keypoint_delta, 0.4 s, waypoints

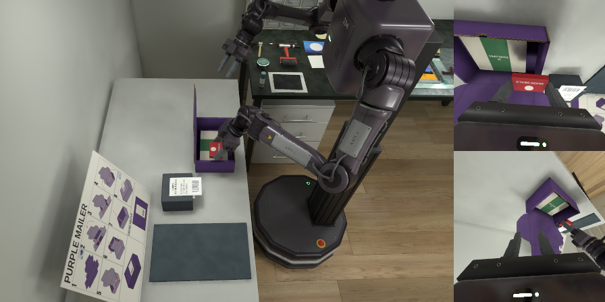R 41 913 1107, -47 74 -48, 70 -1 -71, 35. L 20 1036 814, -49 87 -1, 1 0 -100, 69. Base. Camera 1157, 4 79 61, 100 -5 0

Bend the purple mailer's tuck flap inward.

R407461459542489432570492476 L491551563500498505498498492 B500500500
